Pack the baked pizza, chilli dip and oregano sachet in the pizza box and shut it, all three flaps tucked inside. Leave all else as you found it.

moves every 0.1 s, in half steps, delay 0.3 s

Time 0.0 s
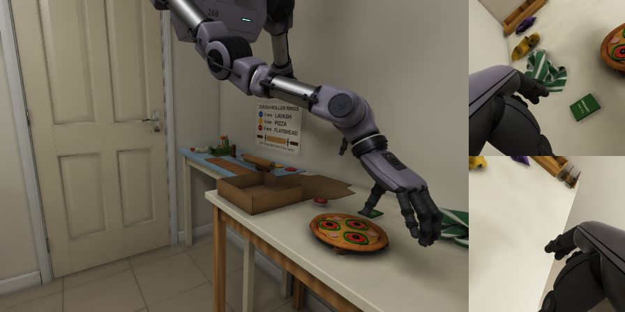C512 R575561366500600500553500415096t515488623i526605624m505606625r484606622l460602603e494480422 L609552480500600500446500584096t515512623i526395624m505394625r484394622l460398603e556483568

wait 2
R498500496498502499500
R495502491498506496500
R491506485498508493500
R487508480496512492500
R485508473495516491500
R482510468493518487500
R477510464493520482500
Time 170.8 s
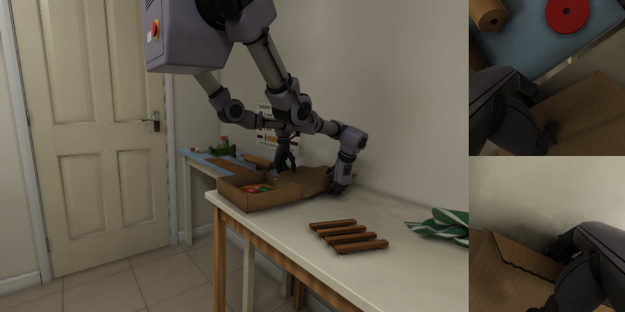C512 R599586505470554579519584449059t515509624i524584626m505583626r486584622l464585609e538512444 L569588550539572443541431441020t516467622i522433624m505430624r487426622l465421609e495517515

Rl500501500 L496502502t501483497i500506498m500502499r501506500
L495504504t503471493i499511497m500506499
R498502499498500499500 L497506505t503467489i499514496m500508498l500502500
L497506505t502480493i499509498m500505499r500504499
R500500500500500500500m500504500 L497504505t501487495i499507498m500505498
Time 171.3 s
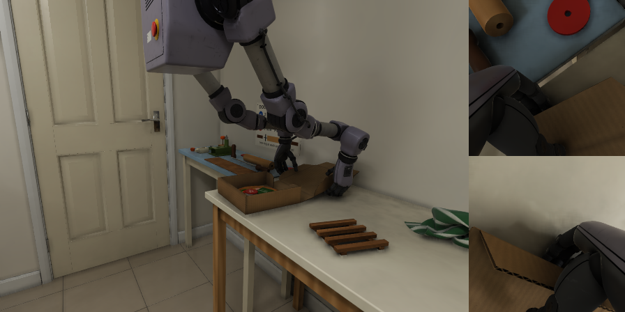C512 R598586502469554578519584449059t515509624i524584626m505584626r486584622l464585609e536515442 L568588550535577446542436436029t515475624i522432625m505430625r487432622l467427609e496517514

Rl500498501 L497504505t501491497i499509498m500505499r501506498l500503500
L497504505t502489496i499510497m500505499
Rl500498500 L497504505t502487495i499510497m500505499
Rr500498500l500499500 L497504505t502484494i499510497m500505499l500502500
Rl500499500 Lt502483493i499511497m500505499r500504499l500502500
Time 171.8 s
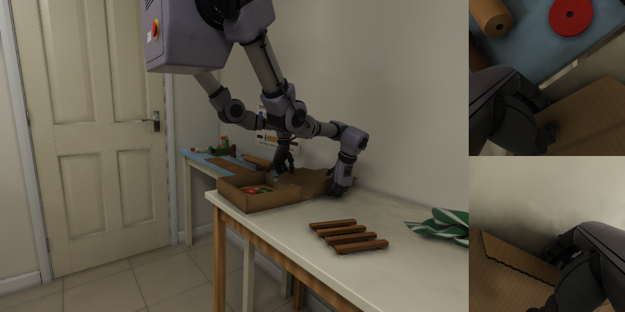C512 R598586502470555578520583449059t515509624i524584626m505584625r486586622l464586609e536515442 L568589551536576446542435436003t516457619i522440623m505437623r488434622l467429609e495517515

Rr500496499 Lt503482492i499512496m500506499l500502500
Rm500504499 Lt503480490i499514495m500507498r500504499l499503500
Rl500501500 Lt503478489i499515494m500507497r500505499l499503500
Rm500505500r500496500 Lt504477488i499516494m500507497l499503500
Rr500495500 Lt504476488m500508497l499503500
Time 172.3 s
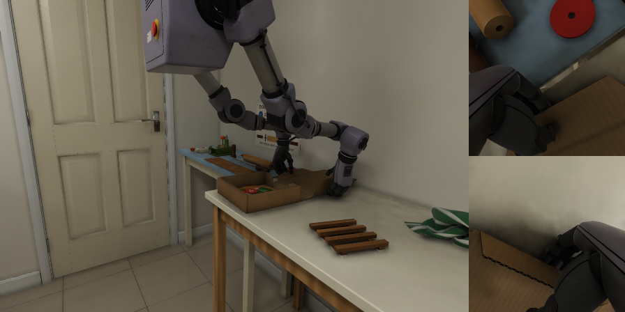C512 R598586502470555578519583448059t515509624i524584626m505584625r486586622l464584610e536515442 L567590552536576446542435436001t516456621i521442624m505440624r488435622l467431609e495517515

Lt504475487r500506498l499503500
Lt504474486i499517493l499503499
Lt504473485m500508496l499503499
Rr500495500 Lt505473484i499518492m500509496l498503500
Lt505472484l498502500
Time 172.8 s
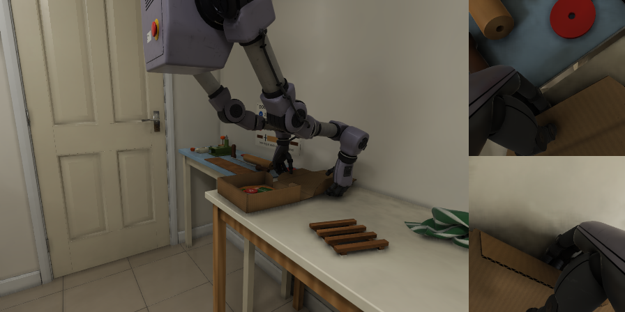C512 R598586502470555578519584449060t515509624i524584626m505584625r486586622l464585610e536515442 L567590552536576446542435436000t516456621i521442624m505441625r488436622l468432610e495517515

Rr501494500 L498502499t505471482i498519491m500509495l498502500
R502500501 Ll498502500
Rm500505501 Ll498502500
L498502499t505472483l498502500
Ll497503500
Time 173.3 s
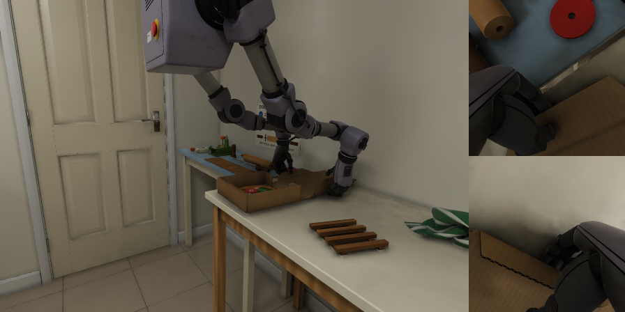C512 R598586502470555578519583448059t515509624i524584626m505584625r486585622l464585610e536515442 L567590552536576446542435436000t516455621i521443624m505441624r488437622l468433609e495517515

Ll497502500
R503500495502502501500 Ll497502500
R508498481502506501500 Ll497502500
R513490473503508499500 Lm500510495l497502500
R511474476508508503500r500497499 Ll497502500
R507462490512506503500m500498499r500503500 Lt506471483i498520491m500511495l496502500
R501460503514504505500m500496499r500504500 Ll496502500
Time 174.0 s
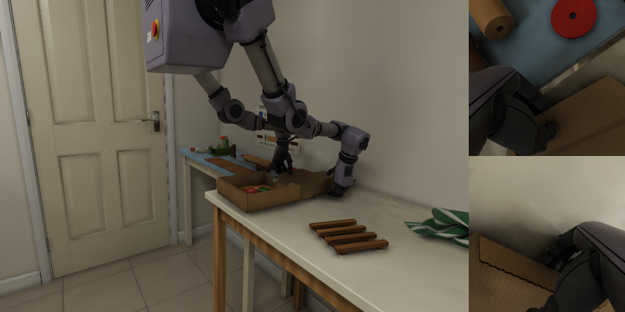C512 R599585500472555579518584448061t515509624i524584626m505587626r486581622l464585610e535516440 L567590553536576446542435436000t516455620i521443624m505441624r488437622l468433609e495517515

R493470514512504503500 Ll496502500
R489484527509504504500r500502500 Ll496502500
R485498533 Ll496502500
R484508535503500502500 Ll496502500
R485516533m500498500 Ll496502500
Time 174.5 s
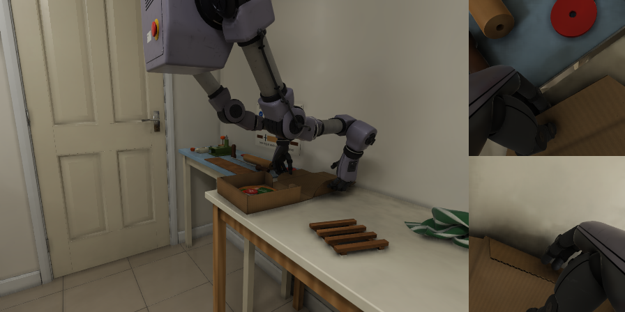C512 R600577499475546585513589456060t515509624i524584626m505585625r486585621l464585610e533519437 L567591552536576446542435436000t516455621i521442624m505441624r488437622l468433609e495517515

R485522529498500499500m500497501 Li498521490r500505499l495502500
R488524525 Ll495502500
R488528521 Li498522490m500512495l495502500
R490528518498498499500 Ll495502500
R493526514 Lr500504499l495502500
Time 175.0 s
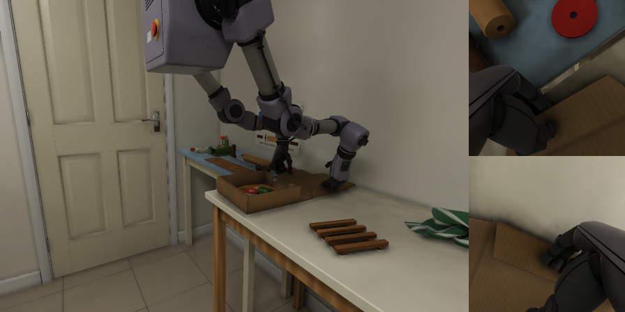C512 R596580507475546585512589456059t515509624i524584626m505584625r486585621l464585610e532517442 L567591553535576446542435436000t516454621i521442624m505441624r488438621l468433609e495517515

R494522513497498501500m500502500 Ll495502500
R493524510m500504500 Lm500511494l495502500
R492524509m500508501 Ll494502500
Ri500504500m500512502 Lm500512494l494502500
Ri501506499m500515502r500504501 Ll494502500
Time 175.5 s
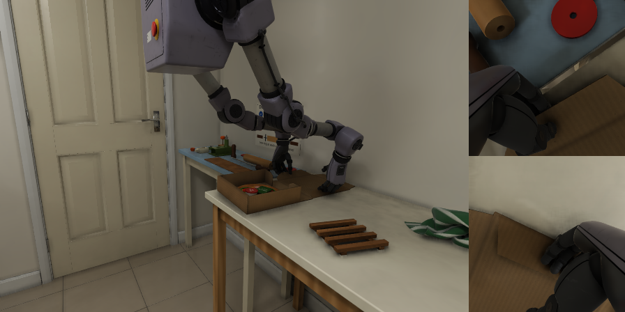C512 R595585509474548584513588454055t515509624i524582626m505577624r486584621l464585610e534514444 L567591552535576446542436436000t516454621i521442624m505442625r488439622l468432609e495517515

R491518510506500499500i501508499m500518502 Ll494502500
Rm500520502r500505501 Ll494502500
Ri501509500m500522502 Ll494502500
Ri501509500m500523502r499506500 Li498523489l494502500
R490518508i501510501m500525502r499507500 Ll494502500
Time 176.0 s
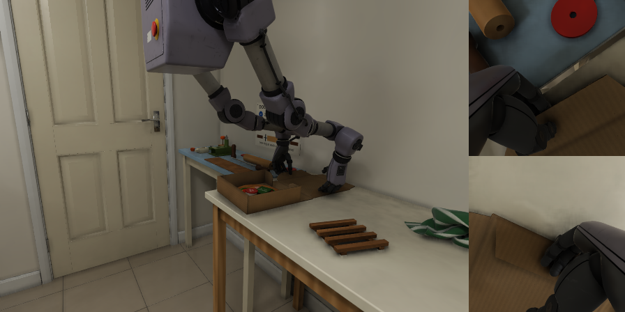C512 R596585509474550583513586451052t515510624i523580625m505574624r486581622l464585610e535513445 L567591552535577446542436436000t516454621i521442624m505442625r488439622l468432609e495517515

Rm500526501 Ll493502500
Ri501510500m500527500 Ll493502500
Ri501510500m500527499r499506500 Ll493502500
Ri501511500m500528499 Lt504475486i498519491m500511494r500503499l497501500
Rm500529499 L501496498499502502500t502489495i499508497m500505498r500501500l498501500
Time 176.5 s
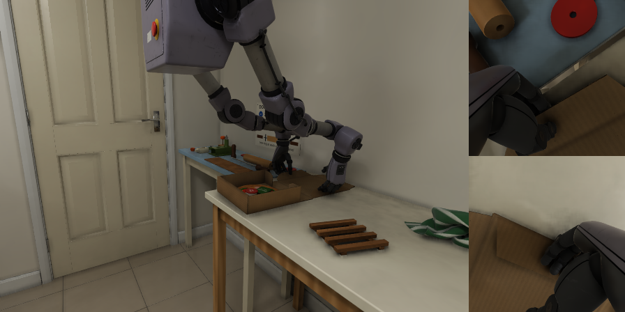C512 R595585510475550583513587451055t515510624i524582625m505578625r486584622l464585610e534513445 L567591552535577446542436436000t516454621i521442624m505442625r488439622l468432609e495517515

Rm500529499 L501494496499506502500t500501500i500499500m500499500r500499500l500499500
Ri501511500m500530498
Rm500530498 L502494494498502499500i500501500
Rm500530498r500503500 L502492494497500498500
Rm500531497 L503492495495498497500t500502500i500502499m500501499r500500499l500498500
L503492495493496496500t500508501i500498499m500497499r500496499l499494500
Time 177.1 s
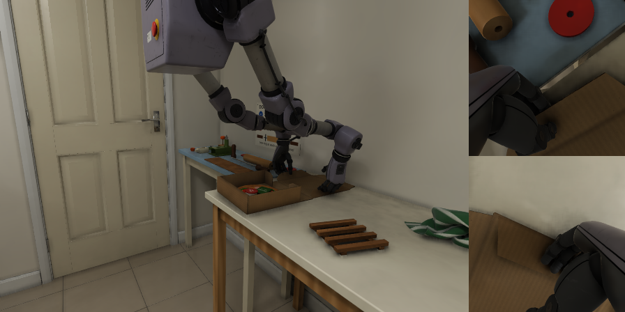C512 R595585510475550583512587451057t515509624i524583625m505580626r486586622l464585610e534513445 L567590552534576445541436435001t516455620i522438625m505438626r488436622l467431609e495517515

Rm500531497r500501501 L504490498492496494500t499508502i500500499m500500499r500500499l499497500
Rm500532497 L504486501488496492500t499510502i500498499m500498498r500498499l499495500
Ri501511499 L502482504483494489500t499509502i500499499r500500499l499496500
Rr500501500 L502478504478490485500t500511502i500495499m500497498r500496499l499493500
Rm500533496r500501500 L501476506477488484500m500499499r500499499l499497500
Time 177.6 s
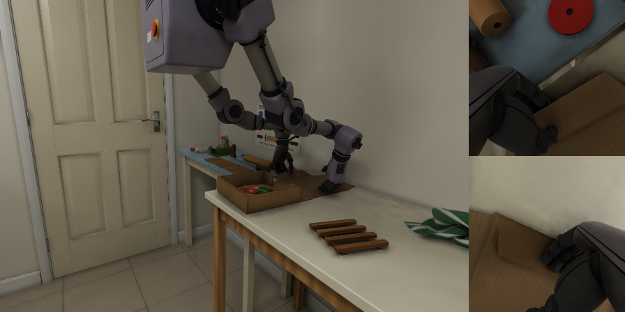C512 R595584510475550583512587451058t515509624i524584626m505581626r486586622l464585610e534513445 L567589551538572442539431440013t516462622i522433625m505433626r487431622l466426609e494517517

Rr500501500 L501476506478490483500t500509501i500495499m500497499r500497499l499497500
L501476506476490482500i500497500
Rr500501500 L503476502476490482500t500508500i501494500m500497499r500497499
Ri501512500r500501500 L504476501476492482500t500505500l500499501
Rr500501500 L504478498479496481500t500507500i501494500m500498499r500497499l499493500
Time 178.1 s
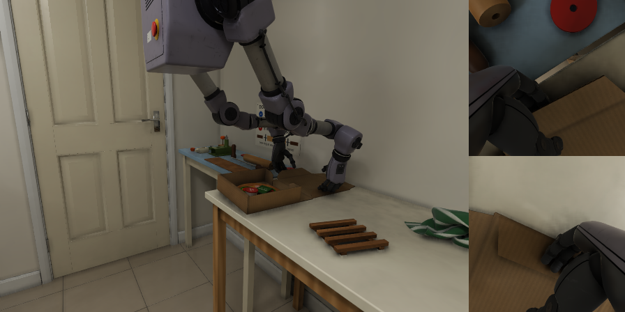C512 R596584510475550583512587451058t515509624i524583625m505581626r486585622l464585610e534513445 L568584552551555434534416457036t515475624i523425625m505424625r486422621l465419609e487520522

Ri501513500m500534496 L505482496481498482500t500508500i501492500m500496499r500496500l498491499
L506486494485498487500t500509500i501491500m500496499r500495500
Lt500506500l499497499
Ri501514499r500501499 Lm500503500r500502501l500501500
Li500501500m500506500r501505501
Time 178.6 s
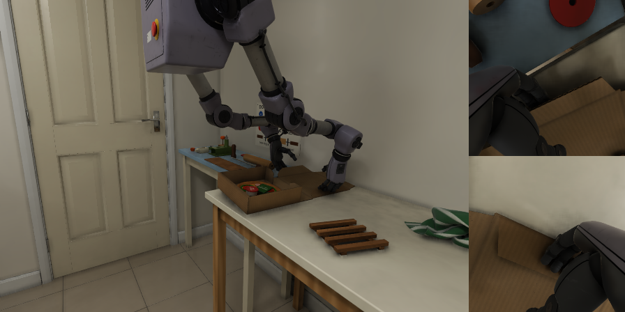C512 R596584510475550583513586451057t515509624i524583625m505581625r486585622l464585610e534513445 L569579552561534428522406475057t515485624i524413625m505412624r485412621l463409608e482521527

Ri501515499 Lt500501500m500501501r500502501l500498499
Rr500499500 L507500493493500496500t500499500i500502501l500501500
Rm500534496 L509500490490500491500t500494500i500505501m500503501l501506502
L512500486488500489500t501484499i499511501m500507501l502508503
Rm500534496 L512500482t502474496i499517500m500510500r500505501l501508503
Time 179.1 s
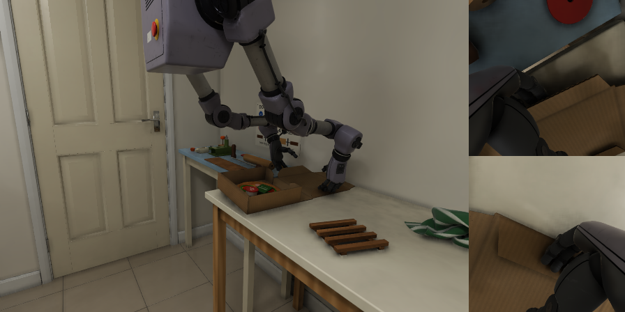C512 R596584510475550583513586451058t515509624i524583625m505582625r486585621l464585610e534513445 L569578551562530427520405477067t515490624i525409625m505407625r485406621l462406607e482521527

Ri502516500m500535497 L513498477t502472493i499519499m500511499r500505501
L517494471501498503500t499515501i500504500m500506500r501508500l500502500
R488530504 L519494469507500507500m500504500r500505500l500501500
R487530505i502519499m500536497 L521494466509500511500m500504501r500504500l500500499
R487530505 L523496462513500513500l500502500
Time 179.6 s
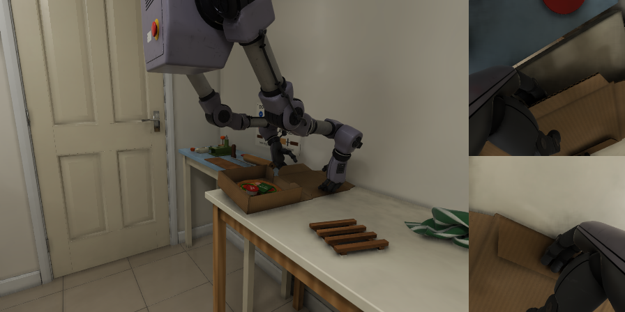C512 R596584510475550583513586451057t515509624i524582625m505581625r486584621l464585610e534513445 L571578549563525426516403481032t517463620i524416625m505414625r485411622l464414610e482521527

Ri502520498 L525502459514500515500m500506500r500505500l501503500
R486530507i502521498 L527510456516502516500m500506500r501506500l501506501
R486528507 L526516457516502516500i500503500
Ri502522497 L524520461516504516500i500501500
Ri502522497 L521524466514504515500l501507501
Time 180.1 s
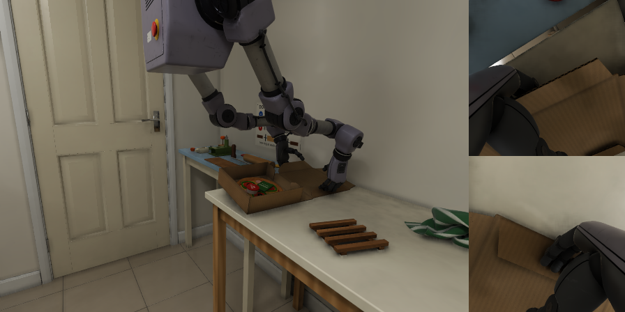C512 R596583510475550583513586451057t515509624i524581626m505581625r486584621l464585610e534513445 L575579542557543430527409467060t515490624i524416625m505416625r486415622l463412608e489521517

R487528505i502522497 L520526467510502510500i500499500m500498500r500499500
L517528468506498506500m500497500r500498500l502510502
L515520471m500497500l503512503
Rm500529498 Ll503514503
Ri502516498m500528498 Lm500496500r500499500l503514504
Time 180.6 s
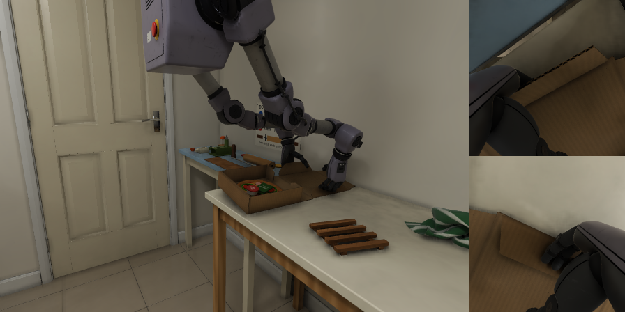C512 R597583511475550583514586452062t515509624i524587625m505587625r486584621l464585610e535513445 L578586538549556433532417455059t515491624i524416625m505417625r486417622l463410607e495517513

Ri501515498m500527498 Lm500494500l503515504
Rm500526499
Ri501514498m500525499 L506502485m500492501l503515503
Ri501513499m500524500 L501502496m500491501l504516503
Rm500524500 L497500505497492501500m500491501l504517503
Ri501513499m500523500 L491498513497492501500m500490500l503515503
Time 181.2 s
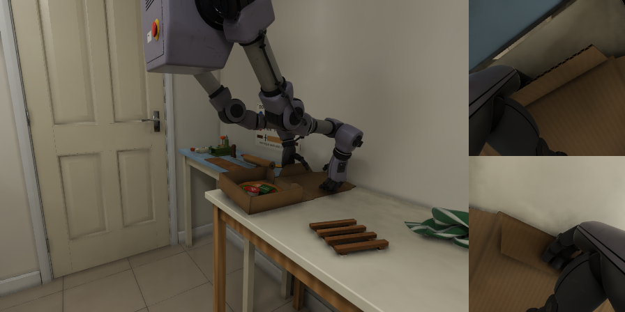C512 R597583510475551583514586451063t515509624i524587625m505587625r486584621l464585610e535513445 L578587538549557433532418454057t515491624i524416625m505420625r486416622l463410608e496517513

Rm500524500 L488498521496492499500l503513502
Rm500524500 L485498526m500491500l502509501
Ri501514498 L483498529496496499500m500491500l502508501
R481528504i501514499 L478496529494496498500
Rm500524501 L479496527492496497500l501505500
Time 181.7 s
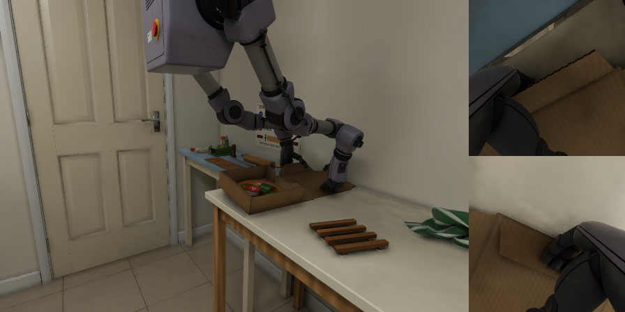C512 R597583510475550583514587452060t515509624i524585626m505584625r486584621l464585610e534513445 L576586542552553434532415458059t515491624i524416625m505416625r486416622l466423611e493518516

L480496525492496497500l501505500
Rm500522500 L482496524491496496500m500496501l501504500
Ri501511498 L480494523492496494500l501503500
Rm500521499 L484496516493496496500m500499500l501502500
Ri501509498m500520499 Lm500502500l500502500
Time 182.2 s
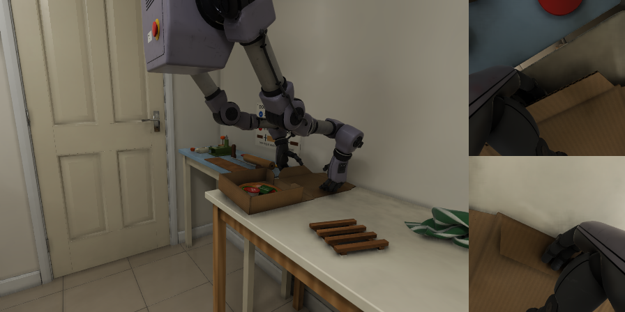C512 R597583510475550583514587452062t515509624i524587626m505586626r486584621l464585610e534513445 L573584548557547432530412464062t515491624i524416625m505411625r486416622l465421611e489519521

Ri501507499m500519499 Lm500505499l500501500
Ri501506500m500518499 Lm500505500l500501500
Ri500505500
Ri500504500m500517499 L491492506491500496500l500502500
Ri500503500 L488484511480500487500r500502500
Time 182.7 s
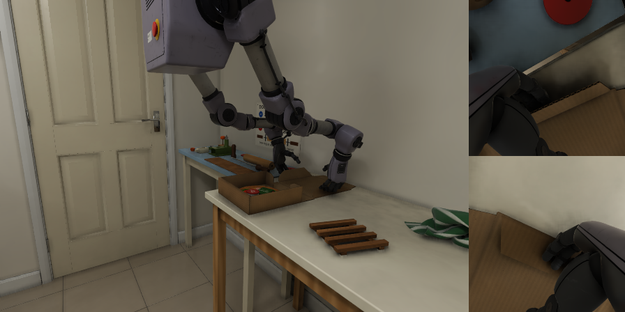C512 R597584510475550583515586452063t515509624i524589625m505587627r486584621l464585610e534513445 L572584550559544432528410467061t515491624i524416625m505414625r486414622l464417610e487520523

Ri500503500m500516498 L487478513478500483500
Ri500502500 L489478505480500484500m500502499r500503500
Ri500502500 L495478497486500488500m500503499r500504500l500501500
Ri500502500m500517499 L502482489492500494500
L509486480r500505500
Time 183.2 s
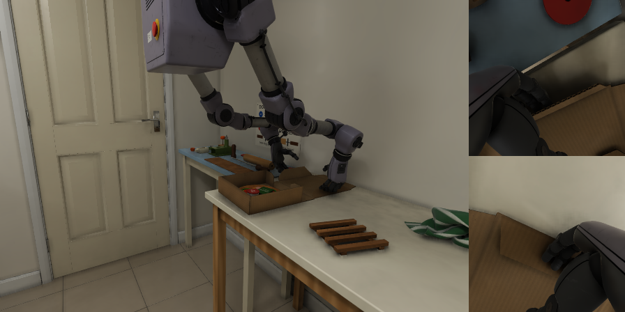C512 R597584510475550583515586452061t515509624i524587625m505585626r486584621l464585610e534514445 L570579552563527427518404479061t515491624i524416625m505413626r486413622l464417610e483520528

L512490472499498502500m500504500l500499500
Ri500503501m500518500 L519494462504498505500m500505500r501506500l500498500
L524500454508500510500m500506500
R479520505 L526506450514500515500
Ri500502500 L528510449518500517500m500506500r501507499
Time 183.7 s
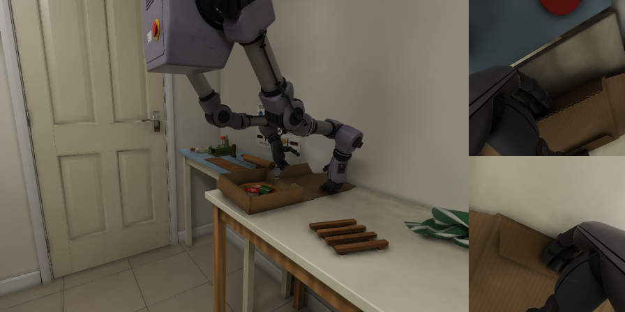C512 R597584510475551583515586452060t515509624i524585625m505584625r486584621l464585610e534514445 L572576549564526427516403481061t515491624i524416625m505413625r486413622l464417609e482521527

R482518502i500499500 L523518452519500518500
Ri500498499 L520524460518502517500m500501500r500502500
R482516502m500515500 L516530465516506516500r500497501
Ri500498500 L513534470514506515500m500498501r500496501
Ri500499500m500514500 L505536479512506511500m500497500r500496500
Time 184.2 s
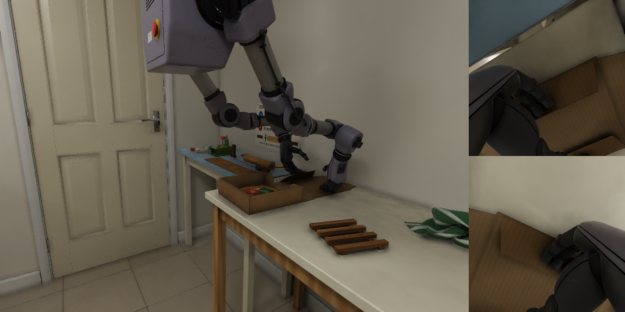C512 R597584510475550583515587452061t515509624i524586626m505586626r486584621l464585610e534514445 L579579538557546432529411465058t515491624i524416625m505420625r486420621l464416609e491520514

Rm500513500 L498536489507504507500i500499500m500497500
Rm500512500 L492528497i500498500m500497500
Lm500495501
Rm500511500 L492514497i500497500m500491501
Rm500510500 Li500496500m500489501
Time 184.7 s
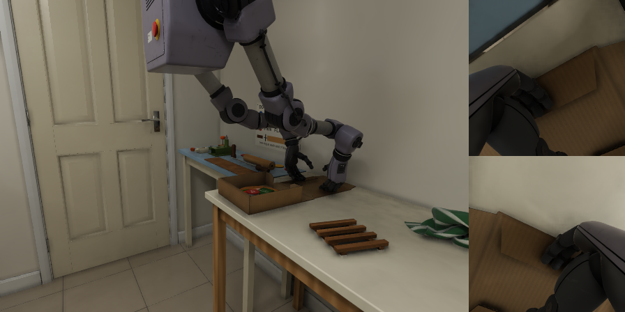C512 R597583510475550583515587453061t515509624i524584625m505587626r486584621l464585610e534514445 L581585534550556434534417456055t515491624i524418625m505422624r486415621l464416609e497516511

R484516502 L492512497i500495500m500488501
R486510495m500510500 L496502499m500487501
R491502489504498505500m500509500 L501490503500498500500i501494500m500486502
R495494482504496505500 L496482509499498497500m500486501
R502486482503498502500m500507499 L490478515498498496500i500499500
R508482481m500504499 L484480520495498497500i500502500
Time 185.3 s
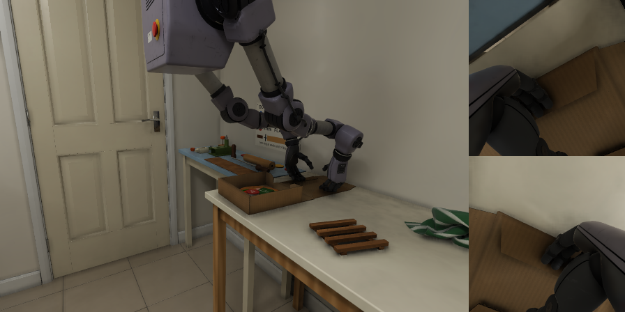C512 R596583510474549583514587453061t515509624i524584625m505588626r486584621l464585610e534514444 L581584535551556435535417456060t515491624i524415625m505416625r486415621l464416609e498516511

R509482480m500502500 L482480527493498496500m500496500
R514484476m500500501 L481484531493498496500i500502500m500498501
R513486473m500498500 L480490533494498494500m500500501
R516490472m500497500 L479498531494498494500m500502500
R517496468m500495499 L478502533494498494500m500504500
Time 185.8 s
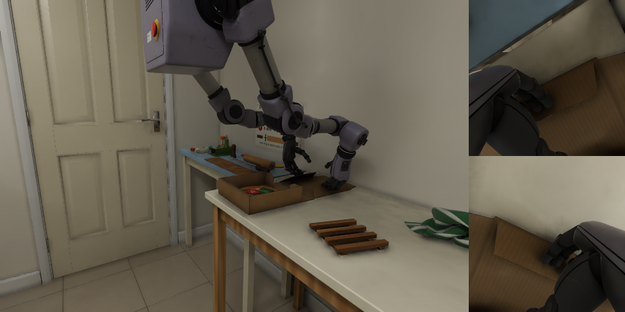C512 R598579505473548584514588454063t515509624i524584625m505592626r486584621l464585610e534517441 L578578540554552434533414460064t515491624i524415625m505409625r486415621l464416609e494518514

R517504471m500495500 L480508533m500505499
R517512471t500498500i500502500m500498500r500502501l500501500 L483510532m500505499
R520510477512496493500t500495500i501505500m500503500r499506501l499504499 L487484527
R525504488523494487500t500491500i501509500m500507500r499509500l499506498 L490450518501504498500t500499500i500501500m500501500r500501500l500501500
R528500495531492482500t500489500i501510500m500510500r499510500l498508497 L493438510507518490500t500495500i500505500m500503500r500505500l501504500
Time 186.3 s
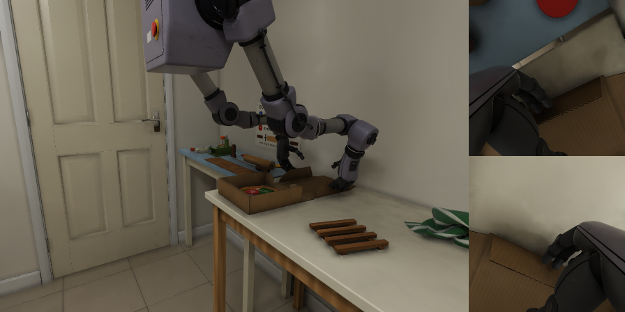C512 R602578497473547584514588455061t515509624i524584625m505586625r486585621l464585610e536518436 L574578548557547433530412464061t515491624i524415625m505414625r486415621l464416609e489519521

R528498497532490481500t500489500i501510500m500510500r499510500l498508497 L497444505514534483500t500492500i499508500m500506500r501508500l501507500
R519498496522494486500 L501458498518548476500t500490500i499510500m500510500r501510500l502509500
L503468495522558471500t500496500i500505500m500511500r500505500l501504500
Rl500501500 L502478497524560468500t500497500i500505500m500504500r500505500l501504500
R499500502 L501486496525562466500t500497500m500504500l501503500
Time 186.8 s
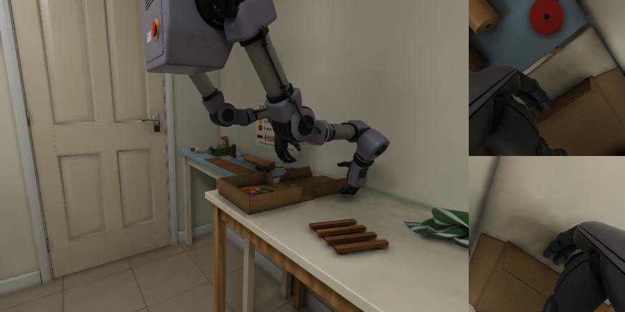C512 R608578495472531591529593477088t515495624i525598625m505598625r485599622l462596606e538520428 L572565551547548426512413452047t515484624i523423625m505421625r487423621l466422610e487520522

L502494494526560469500
L503502492526560469500t501494499i500503500
L503506492524560468500t501500500i500500501m500500501
L501508491524560468500t500497500i500501500m500501500
L500508493526560469500t500501500i500499500m500499500
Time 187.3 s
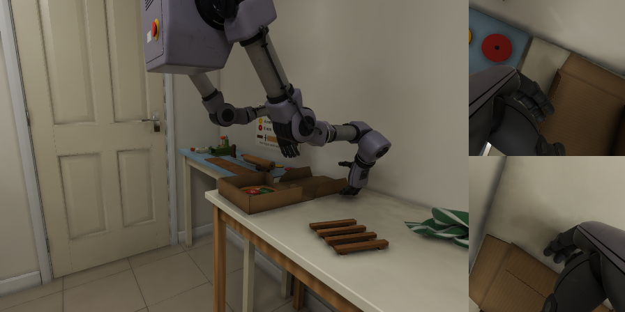C512 R608578496473531591529593477090t515494624i525599625m505599625r485599622l461597606e538520428 L571562549521555419465427441036t515479624i523428625m505428625r487428621l467427610e487520523

L501512491526560469500m500500499
L501514491524560468500
L500514490524560468500
L500514490527562467500m500500501
L499516487526560469500
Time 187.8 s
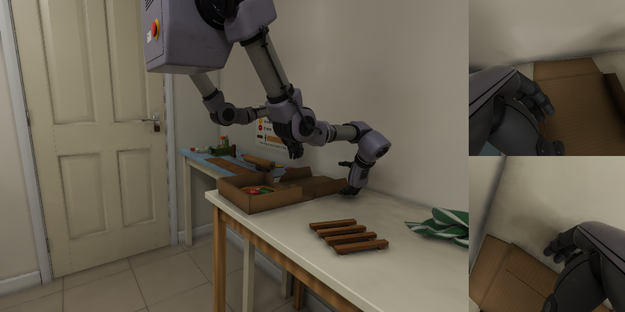C512 R608577496473531591529593477090t515494624i525599625m505599625r485599622l461597606e538520428 L571566547494571430417458464035t515478624i523428625m505428625r487428621l467427610e487519524

L499518487524560468500
L498518489524562468500
L498516489524560468500
L496516488526560469500
L495516487527560467500
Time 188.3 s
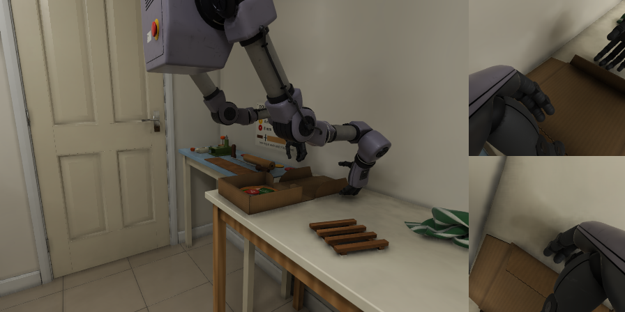C512 R608578496473531591529593477090t515494624i525599625m505599625r485599622l461597606e538520428 L570570545485588455401488509035t515478624i523428625m505428626r487428621l467427610e489519524

L493514488526562469500
L493510488524562468500
L495508489523558470500
L496506492517542478500
hold
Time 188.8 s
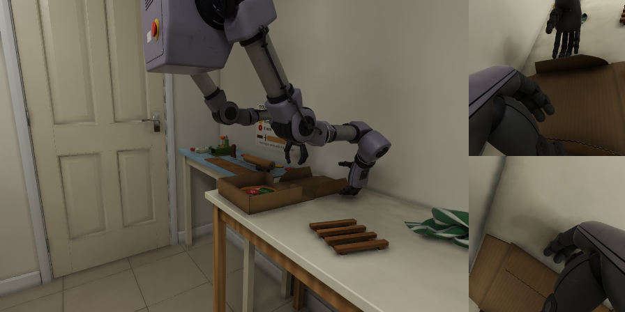C512 R608578496473531591529593477090t515494624i525599625m505599625r485599622l461597606e538520428 L569574543493598480417505555035t515478624i523428625m505428626r487428621l467427610e490519523

hold
hold
hold
R499500502 L498516499
R498500503 L498532499
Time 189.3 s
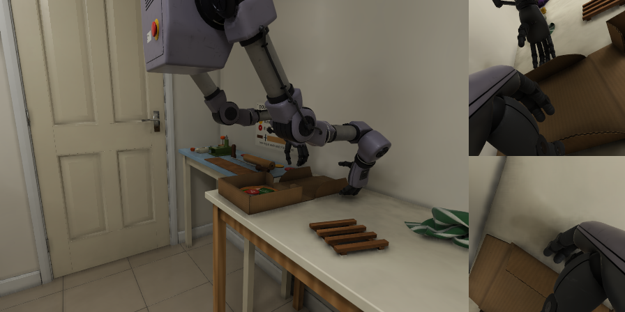C512 R608578496473531591529593477090t515494624i525599625m505599625r485599622l461597606e538520428 L569575543502599490433509574035t515478624i523428625m505428626r487428621l467427610e490519522

L500542500
R498500503 L500540500
R498500503 L500540500
L500538500
R499502502 L500524500
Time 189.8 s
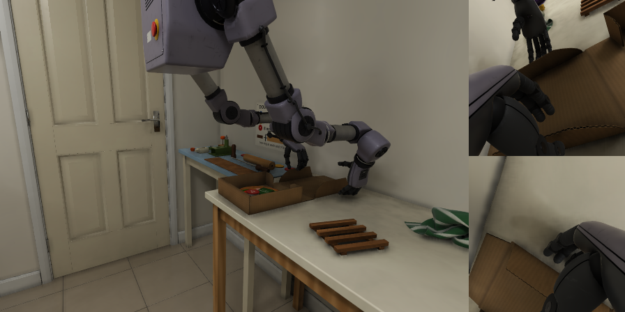C512 R608578496473531591529593477090t515494624i525599625m505599625r485599622l461597606e538520429 L569583542501599490433509574035t515478624i523428625m505428626r487428621l467427610e491518523

R499500502
hold
L500500500i500502500m500503500r500501500l500501500
Lt500496501i500505500m500506500r500505500l501505500
hold
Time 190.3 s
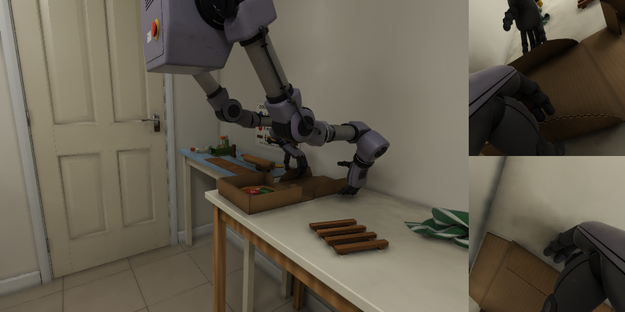C512 R608578497473531591529593477090t515494624i525599625m505599625r485599622l461597606e538520429 L569588542502599490433509574035t515478624i523428625m505428626r487428621l467427610e492516523

Li499505500m500506500r500504500l501505500
Lt500495500i499505500m500506500r500504500l501505500
Lt500494500i499505500m500506500r500504500l501506500
Lt500494500i499506500m500506500r500504500l501506500
Lt500494500i499506500m500506500r500504500l501506500
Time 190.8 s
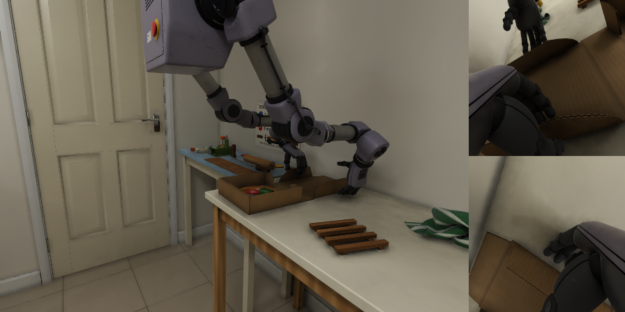C512 R608578497473531591529593477090t515494624i525599625m505599625r485599622l461597606e537520429 L569588542502599490433509574024t515474625i522434626m505436626r487433621l468434610e492516523

Lt500494500i499506500m500506500r500504500l501506500
Lt500494500i499506500m500506500r500504500l501506500
Lt500499499i499506499m500506499r500505500l500501500
Li499506499r500505500
Lt501481494i499508497m500504498r501506500l501504499
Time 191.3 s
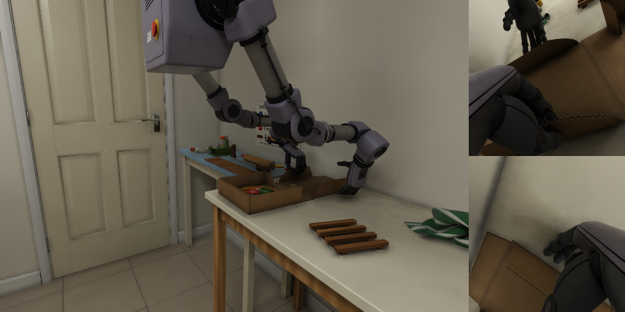C512 R608578497473531591529593477090t515494624i525599625m505599625r485599622l461597606e538520429 L569588542502599490433509574008t515467625i521443626m505445626r488439621l470441610e492516523

Lt504465485i499514493m500507496r501508500
L500498500t506455475i499519489m500510493r501507500
L497490498503500495500i499515491m500512493r501508496l501507498
L493478496508500491500t508458476r501511495l501507498
L490472493509498490500l501507498
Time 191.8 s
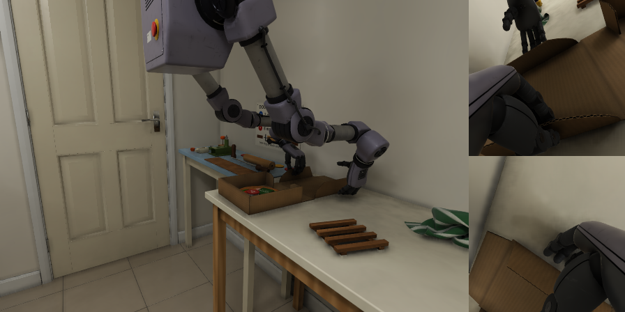C512 R607578497473531591529593477090t515494624i525599625m505599625r485599622l461597606e538520429 L568588542502599490433509574000t514463624i520452623m505449625r489445623l469441610e492516523

L490472491508498491500r501509496l500505499
L490470491509498490500i499515492l500503499
R499500504 L488470492509498490500
R490500518 L490480493506498492500
R482500534 L495490497502498497500i499516491l499502500
